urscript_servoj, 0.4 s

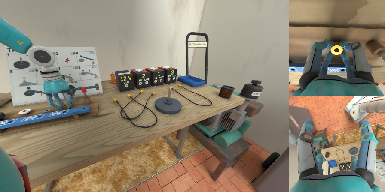R joints 96 66 -53 96 111 -116 -31, 421 -268 416, 0 0 -100, 0 100 0, 126, tips 0 -73 123, 72 0 123, 0 72 123, -72 0 123. L joints 69 110 -116 112 -87 40 24, 239 575 26, 0 0 -100, 97 23 0, 26, tips 0 19 124, 19 0 124, 0 -20 124, -20 0 124. Torso joints 504. Base. Head 36 28. Camera 150 53 275, 71 52 -47, 59 -81 0
servoj([1.6785, 1.1440, -0.9297, 1.6703, 1.9446, -2.0215, -0.5459]) # right
rq_move(0) # right
set_thumb([0.000, -0.073, 0.123]) # right
set_index([0.072, 0.000, 0.123]) # right
set_middle([0.000, 0.072, 0.123]) # right
set_ring([-0.072, 0.000, 0.123]) # right
servoj([1.1971, 1.9116, -2.0267, 1.9537, -1.5245, 0.6980, 0.4160]) # left
rq_move(203) # left
set_thumb([0.000, 0.019, 0.124]) # left
set_index([0.019, 0.000, 0.124]) # left
set_middle([0.000, -0.020, 0.124]) # left
set_ring([-0.020, 0.000, 0.124]) # left
set_torso([0.504])
set_base([0.000, 0.000, 0.0000])
set_head([0.6270, 0.4885])

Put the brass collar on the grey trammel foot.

servoj([1.1965, 1.9108, -2.0271, 1.9547, -1.5262, 0.6971, 0.4180]) # left
rq_move(239) # left
set_thumb([0.000, 0.003, 0.115]) # left
set_index([-0.003, 0.000, 0.111]) # left
set_middle([0.000, 0.003, 0.111]) # left
set_ring([0.003, 0.000, 0.111]) # left
set_base([0.000, 0.000, -0.0001])
